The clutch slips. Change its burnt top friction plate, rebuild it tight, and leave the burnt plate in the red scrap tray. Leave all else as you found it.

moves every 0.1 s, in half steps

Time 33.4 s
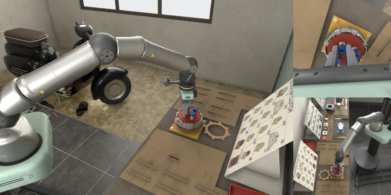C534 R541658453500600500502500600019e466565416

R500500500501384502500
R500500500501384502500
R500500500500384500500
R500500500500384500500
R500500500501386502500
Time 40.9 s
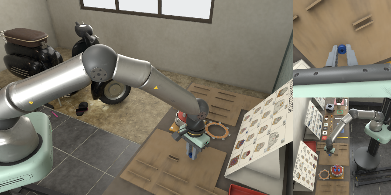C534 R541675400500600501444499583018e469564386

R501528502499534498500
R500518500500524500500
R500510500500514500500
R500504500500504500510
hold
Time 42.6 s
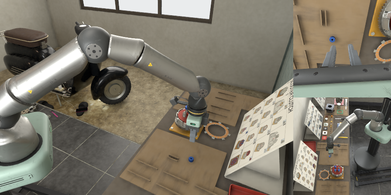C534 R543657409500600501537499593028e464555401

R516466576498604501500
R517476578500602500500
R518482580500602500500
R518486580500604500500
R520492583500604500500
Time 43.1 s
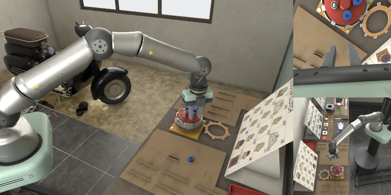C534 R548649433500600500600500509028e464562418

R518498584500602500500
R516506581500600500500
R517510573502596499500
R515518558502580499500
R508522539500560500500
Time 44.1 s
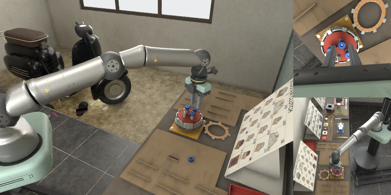C534 R554652456500600500557500418028e468585428

R500516500
R500532500
R500532500
R500520500
R498512501
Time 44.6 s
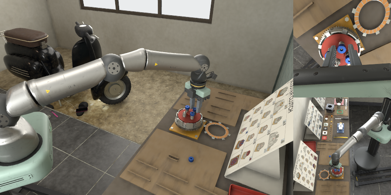C534 R554658456500600500557500418028e468588429

R500506500500500500472
hold
hold
R500500500
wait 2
R500500500500450500500
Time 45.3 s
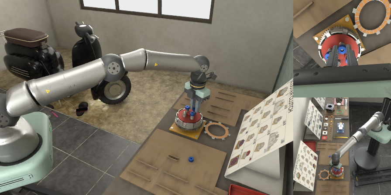C534 R553659456500600500561500421018e468588429

R500500500500400500500
R500500500500386500500
R500500500500384500500
R500500500500384500500
R500500500500384500500
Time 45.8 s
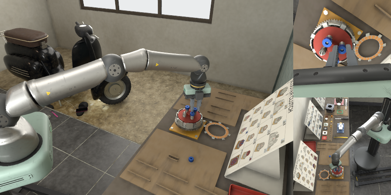C534 R554659456500600500598500519018e469587427

R500500500500384500500
R500500500500384500500
R500500500500384500500
R500500500500384500500
R500500500500384500500
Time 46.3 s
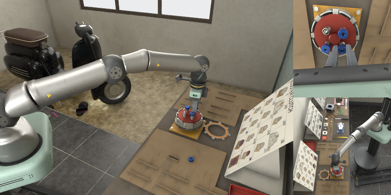C534 R554659456500600500525500597018e469587425

R500500500500384500500
R499500498500382500500
R499500498500384500500
R499500498500384500500
R499500498500384500500
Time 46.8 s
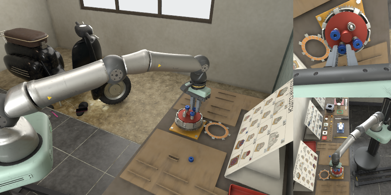C534 R554659456500600500423500564018e470586423

R499500498500384500500
R499500498500384500500
R499500498498384501500
R499500498498384501500
R501500497500384500500
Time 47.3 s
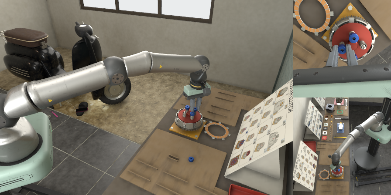C534 R553659456500600500405500469018e471587422

R501500497500384500500
R501500497500384500500
R502500499500382500500
R502500499500384500500
R502500499500392500500
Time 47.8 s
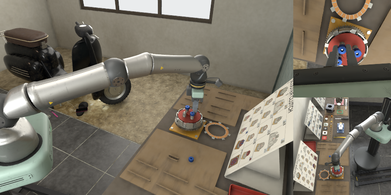C534 R553659456500600500497500400018e472588420

R502500499500434500500
R502500499500478500500
hold
hold
R502500499500502500510
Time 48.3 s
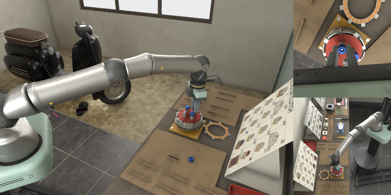C534 R553659456500600500517500401018e472588419

hold
hold
hold
R498500501500508500500
R498500501500550500500
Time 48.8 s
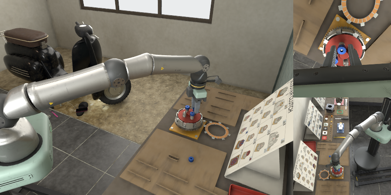C534 R554659456500600500514500401028e472588419

R500500500500594500500
R501500502500612500500
R501500502499616498500
R500500500500616500500
R500500500500616500500
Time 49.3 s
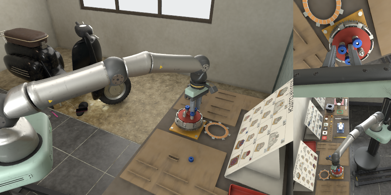C534 R554659456500600500416500446028e471587421

R500500500500616500500
R498500501500616500500
R499500498500616500500
R500500500500616500500
R500500500500616500500
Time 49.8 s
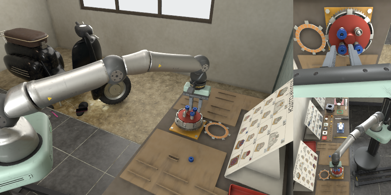C534 R554659456500600500410500543028e470586423

R500500500500616500500
R500500500500616500500
R500500500500616500500
R500500500500616500500
R500500500500616500500
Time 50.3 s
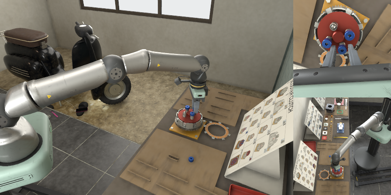C534 R554659456500600499511500599028e470587425

R500500500502616499500
R500500500502616499500
R500500500500616500500
R500500500500616500500
R500500500500616500500
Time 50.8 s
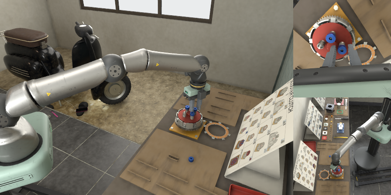C534 R554659456500600500594500533028e469587427

R500500500502616499500
R500502500502616499500
R500498500500616500500
R500500500500616500500
R500502500500608500500
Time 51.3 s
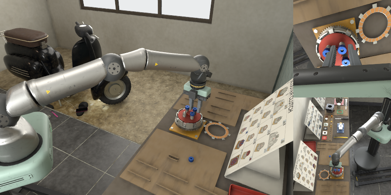C534 R553659456500600500571500430028e468587429

R500500500500566500500
R500500500500522500472
hold
hold
hold
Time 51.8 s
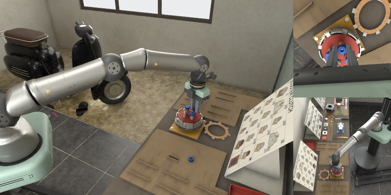C534 R553659456500600500556500417019e468587429

R500500500500490500500
R500500500500450500500
R500500500500406500500
R500500500500388500500
R500500500500384500500
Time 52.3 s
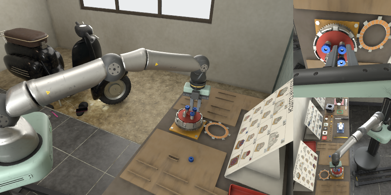C534 R554659456500600500597500475019e468587428

R500500500500384500500
R500500500500384500500
R500500500500384500500
R500500500500384500500
R500500500500384500500
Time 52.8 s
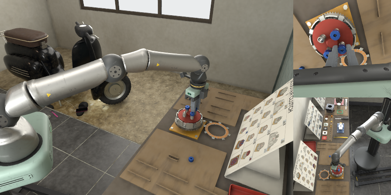C534 R554659456500600500564500577019e469586426

R500500500500384500500
R500500500500384500500
R500500500500384500500
R500500500500384500500
R500500500500384500500
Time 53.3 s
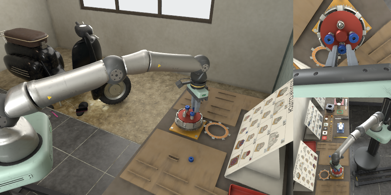C534 R554659456500600500459500591019e470587424

R499500498500384500500
R499500498500382500500
R499500498500384500500
R499500498500384500500
R499500498500384500500
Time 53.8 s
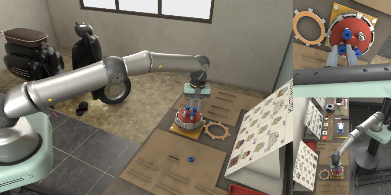C534 R554659456500600500400500502019e471587422

R499500498500384500500
R499500498500384500500
R500500500500384500500
R502500499500384500500
R502500499500384500500
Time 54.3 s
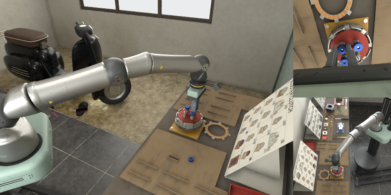C534 R553659456500600500455500411019e471588420

R502500499500384500500
R502500499502392499500
R500500500502434499500
R500500500500478500500
hold
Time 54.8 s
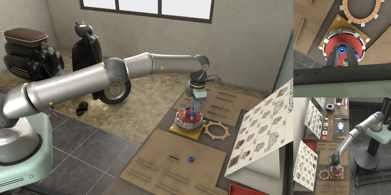C534 R553659456500600500517500401019e472587419

hold
R500500500500500500510
hold
hold
hold
R500500500500510500500
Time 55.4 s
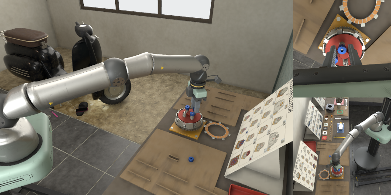C534 R553658456500600500517500401029e472587419

R500500500500550500500
R500500500500594500500
R500500500500612500500
R500500500500616500500
R500500500500616500500
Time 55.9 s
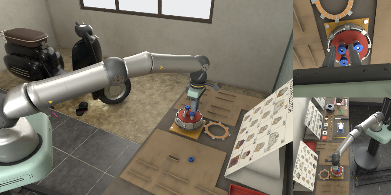C534 R553659456500600500448500415029e471587420

R500500500500616500500
R500500500500616500500
R500500500500616500500
R500500500500616500500
R500500500500616500500
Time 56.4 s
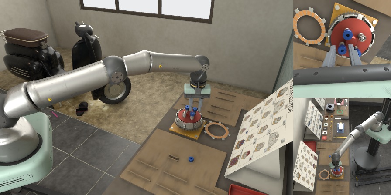C534 R554659456500600500401500510029e471586422

R500500500500616500500
R500500500500616500500
R500498500500616500500
R500500500500616500500
R500500500500616500500
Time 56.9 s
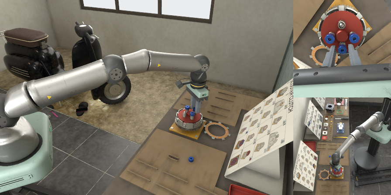C534 R554658456500600500477500597029e470587424

R500500500500616500500
R500500500502616499500
R500500500502616499500
R500500500500616500500
R500500500500616500500
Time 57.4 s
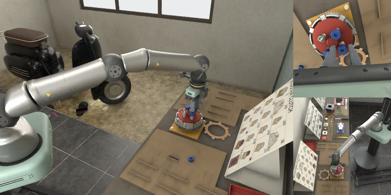C534 R554658456500600500578500562029e469587426

R500500500500616500500
R500500500500616500500
R500502500500616500500
R500500500502616499500
R500500500502616499500
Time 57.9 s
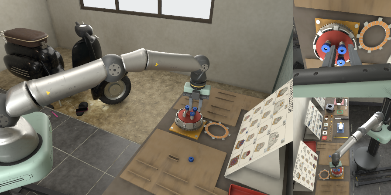C534 R554659456500600500590500457029e468587428

R500500500500608500500
R500500500500566500500
R500500500500522500471
hold
hold
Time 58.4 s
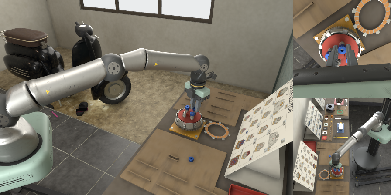C534 R553658456500600500556500417018e468587429

hold
R500502500500492500500
R500502500500450500500
R500500500500404500500
R500500500500386500500
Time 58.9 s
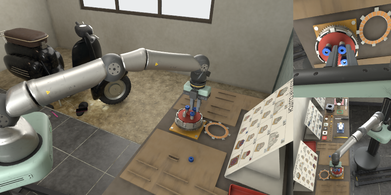C534 R553658456500600500589500454018e468587428

R500500500500386500500
R500500500500384500500
R500500500500384500500
R500500500500384500500
R500500500500384500500
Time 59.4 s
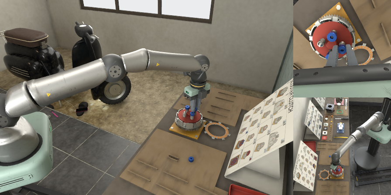C534 R554658456500600500580500560018e469587426

R500500500500384500500
R500500500500384500500
R500500500500384500500
R500500500500384500500
R500500500500384500500
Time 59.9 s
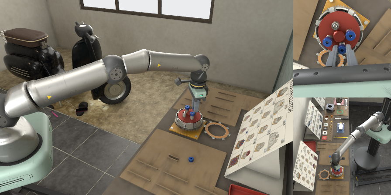C534 R554658456500600500492500600018e470587424

R500502500500384500500
R500502500500384500500
R500500500500384500500
R499500498500382500500
R499500498500382500500
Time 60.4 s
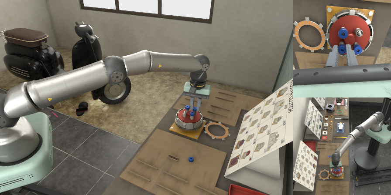C534 R554658456500600500403500524018e471587422

R500502500500384500500
R500502500500386500500
R500502500500384500500
R500502500500384500500
R500500500500384500500
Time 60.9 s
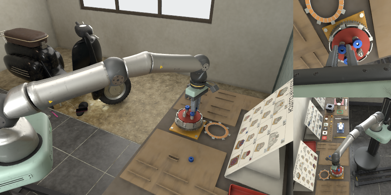C534 R553658456500600500428500431018e471587421

R500500500500384500500
R500500500500384500500
R502500499500392500500
R502500499500434500500
R500500500500478500500
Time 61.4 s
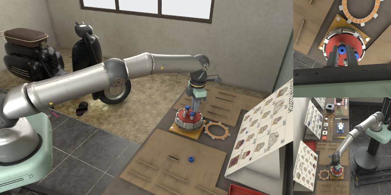C534 R553658456500600500516500401018e472588419

hold
hold
R500502500500500500510
hold
R500500500
hold
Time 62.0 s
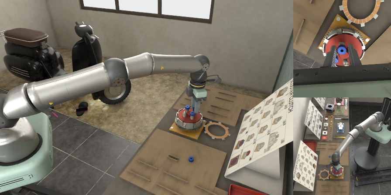C534 R554658456500600500517500401028e472587419

R500500500502526499500
R500500500502574499500
R500500500500606500500
R501500502500616500500
R500500500500618500500
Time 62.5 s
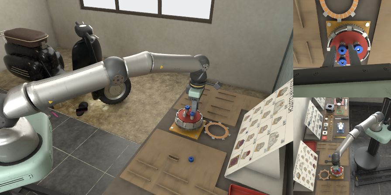C534 R554658456501600500448500415028e471586420

R499498498500616500500
R500500500500616500500
R500500500500616500500
R500500500501616502500
R500500500501616502500
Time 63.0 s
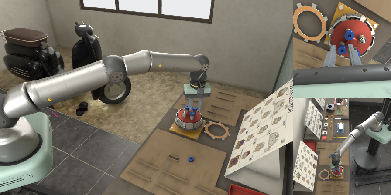C534 R554658456500600500400500499028e471586422

R500500500500616500500
R500500500500616500500
R500500500500616500500
R500500500500616500500
R498500501500616500500
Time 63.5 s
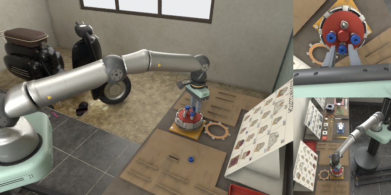C534 R554658456500600500456500590028e470586424

R500500500500614500500
R500500500500616500500
R500500500500616500500
R500500500500616500500
R500502500500616500500
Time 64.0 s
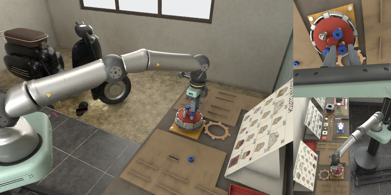C534 R554658456500600500571500571028e469587426

R500500500502616499500
R500500500502616499500
R500500500500616500500
R500500500500616500500
R500500500500616500500
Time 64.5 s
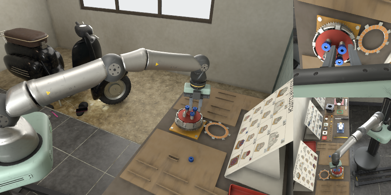C534 R553658456500600500597500478028e468587428

R500500500500616500500
R502500499500588500500
R500500500500542500500
R500500500500510500472
hold
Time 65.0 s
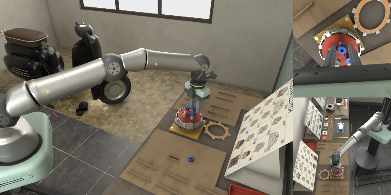C534 R554658456500600500556500417025e468587429

hold
hold
R500500500500472500500
R500500500500426500500
R500500500500394500500
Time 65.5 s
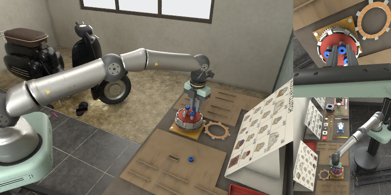C534 R554658456500600500577500436019e468587428

R500500500500384500500
R500500500500384500500
R500500500500384500500
R500500500500384500500
R500500500500384500500
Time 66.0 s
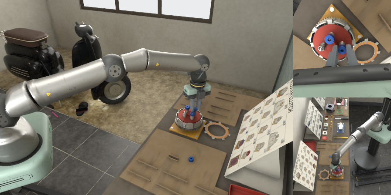C534 R554658456500600500591500541019e469587426

R500500500500384500500
R500500500500384500500
R500500500500384500500
R500500500500382500500
R500500500500384500500
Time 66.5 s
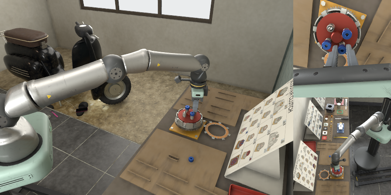C534 R553658456500600500502500600019e470587424

R500500500500384500500
R500500500500384500500
R500500500500384500500
R500500500500384500500
R500500500500382500500
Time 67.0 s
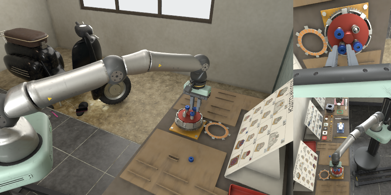C534 R554658456500600500411500545019e470586423

R500500500500384500500
R500500500500384500500
R500500500500384500500
R500500500500384500500
R500500500500384500500
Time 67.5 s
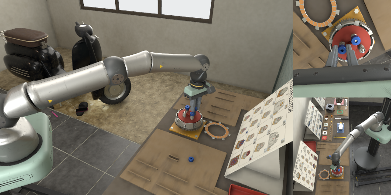C534 R554658456500600500421500439019e471587421

R500500500500384500500
R500500500500384500500
R500500500500384500500
R500500500500412500500
R500500500500458500500
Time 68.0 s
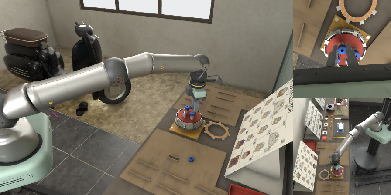C534 R554658456500600500512500401019e472587419

hold
hold
R500500500500500500510
hold
hold
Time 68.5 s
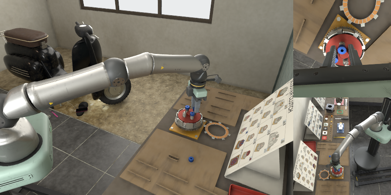C534 R554658456500600500517500401029e472587419

hold
R500500500500508500500
R500500500500550500500
R500500500500594500500
R500500500500612500500
